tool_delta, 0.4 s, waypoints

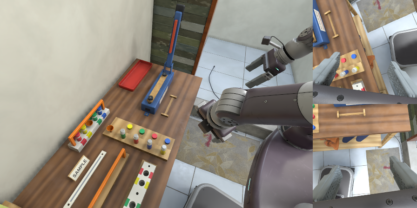R 426 437 570, -41 89 21, 29 -9 95, 94. L 199 459 325, 8 90 42, 58 30 -76, 94. Base. Camera 730, 6 75 66, 100 -8 0

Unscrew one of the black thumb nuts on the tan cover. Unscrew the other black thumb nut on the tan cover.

R499498498500500500500 L500502499500500500500 B509495503
